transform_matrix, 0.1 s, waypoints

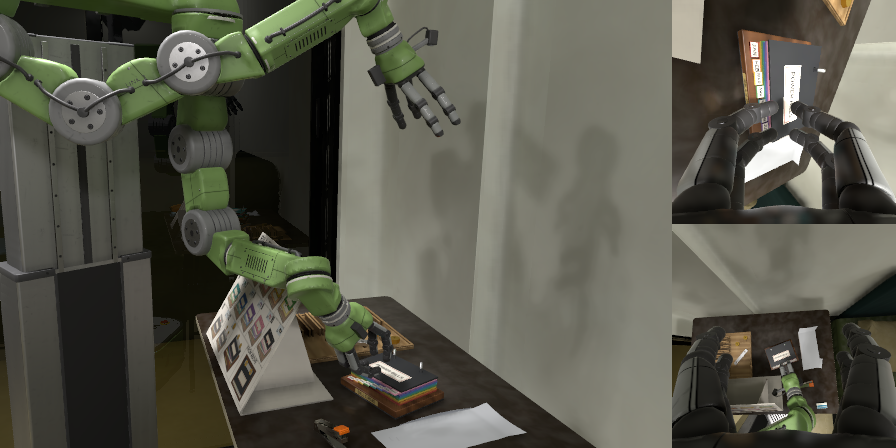R 465 404 563, 23 50 -83, 87 -48 -5, 126, tips 18 -74 147, 18 74 147, -18 74 147, -18 -74 147. L 411 347 96, 11 63 -77, 12 76 64, 13, tips 18 15 146, 18 -14 146, -18 -15 146, -18 15 146. Base. Camera 1063 -484 578, -66 72 -20, 73 68 2
right matrix: 0.429 0.874 0.230 0.465 0.717 -0.484 0.501 0.404 0.549 -0.050 -0.834 0.563; gripper: 0.126; thumb: 0.018 -0.074 0.147; index: 0.018 0.074 0.147; middle: -0.018 0.074 0.147; ring: -0.018 -0.074 0.147
left matrix: -0.987 0.123 0.105 0.411 0.162 0.756 0.634 0.347 -0.001 0.642 -0.766 0.096; gripper: 0.013; thumb: 0.018 0.015 0.146; index: 0.018 -0.014 0.146; middle: -0.018 -0.015 0.146; ring: -0.018 0.015 0.146
base: 0.000 0.000 0.000

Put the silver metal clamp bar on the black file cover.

right matrix: 0.429 0.874 0.231 0.464 0.717 -0.484 0.501 0.405 0.549 -0.049 -0.834 0.563
left matrix: -0.980 0.168 0.104 0.410 0.197 0.841 0.503 0.388 -0.003 0.514 -0.858 0.135; gripper: 0.029; thumb: 0.018 0.023 0.147; index: 0.018 -0.023 0.147; middle: -0.018 -0.022 0.146; ring: -0.018 0.022 0.147
